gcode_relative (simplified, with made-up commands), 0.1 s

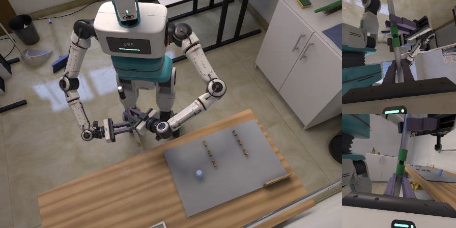R 363 8 51, -35 94 0, 94 35 -1, 21. L 365 -2 197, -48 -81 -34, 86 -51 0, 21. Base. Camera 985 326 1309, -49 -8 -87, -12 99 -3

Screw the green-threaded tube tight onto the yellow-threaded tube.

T1 G91 G1 X0.0 Y0.0 Z0.0 A0.0 B0.0 C0.0 S0.0
T2 G91 G1 X-0.2 Y0.1 Z0.0 A0.1 B0.1 C-3.8 S0.0
